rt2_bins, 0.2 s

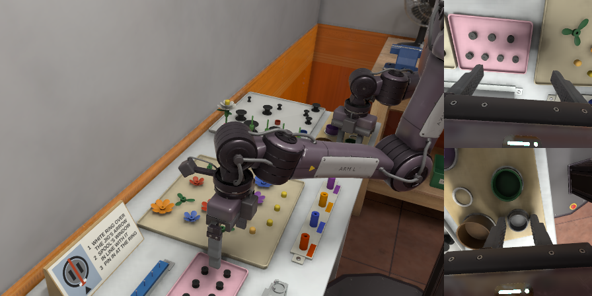R 258 -84 32, 0 0 -100, -98 18 0, 39. L 380 482 91, 0 0 -100, 0 -100 0, 110. Base. Camera 149 1059 662, 35 -79 -51, -90 -43 5

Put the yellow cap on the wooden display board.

0 129 128 140 128 128 128 165 128 128 128 128 128 128 0 128 128 128
